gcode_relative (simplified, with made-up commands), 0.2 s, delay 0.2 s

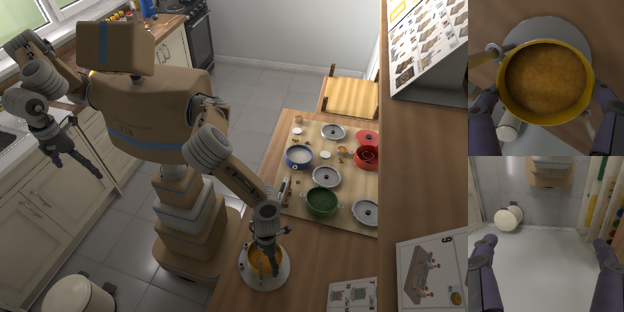R 346 -30 391, 0 0 -100, 0 100 0, 126, tips 0 -74 146, 0 74 147. L 309 528 79, 0 0 -100, 71 70 0, 113, tips 0 65 147, 0 -65 148. Base. Camera 647 601 957, -62 -27 -74, -32 94 -7

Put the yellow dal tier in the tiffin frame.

T2 G91 G1 X-0.4 Y0.1 Z-6.4 A0.0 B0.0 C0.0 S98.7
